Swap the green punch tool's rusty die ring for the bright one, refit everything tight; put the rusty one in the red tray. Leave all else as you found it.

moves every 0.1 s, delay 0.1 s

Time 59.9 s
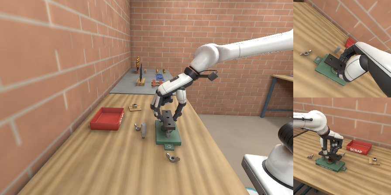C520 R524570386499600501400499503038t522538676i534597678m509598677r486561579l469559572e657493363

R501492500t502524493i498487497m499488496
R501492501t502523493m500489496
Rt502522494i499488497
Rm500490496
hold
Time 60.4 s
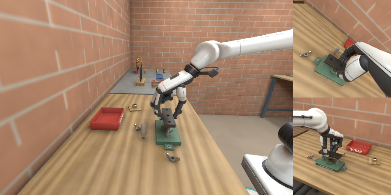C520 R524568386499600501400499503038t522538676i533597678m509597677r486561579l469559572e657493363

Rt502521494i498489497
R501496500m499490497
R501495500
R501492500t502522494i499488497
R501488500499500500500
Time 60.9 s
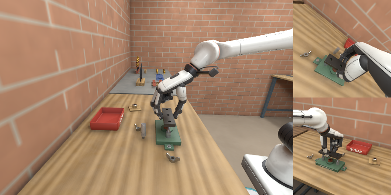C520 R524567386499600501400499503038t522538676i533597678m509598678r486561579l469559572e657493363

R499487507
R494491522497500500500
R490497536496500500500
R487503544495500500500
R487507547495500500500
